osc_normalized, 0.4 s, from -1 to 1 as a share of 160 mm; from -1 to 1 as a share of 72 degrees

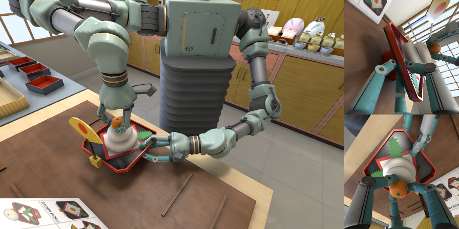R 427 -283 155, 0 -1 -100, 93 -37 1, 36, tips 0 -17 142, -4 22 139, -39 -4 142. L 453 -225 75, -5 -99 -12, 0 -12 99, 1, tips 0 11 143, 8 -4 149, 0 -5 144. Base. Camera 816 -183 515, -77 10 -63, 8 100 5

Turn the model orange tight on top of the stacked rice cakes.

[-0.003, 0.002, 0.002, -0.001, -0.001, 0.115, 0.70, 0.000, -0.007, 0.005, 0.000, 0.000, 0.000, 0.000, 0.000, 0.000, -0.002, 0.000, 0.001, 0.000, 0.000, 0.000, 0.44, 0.000, 0.000, 0.000, 0.000, 0.000, 0.000, 0.000, 0.000, 0.000, 0.000, 0.000, 0.000]
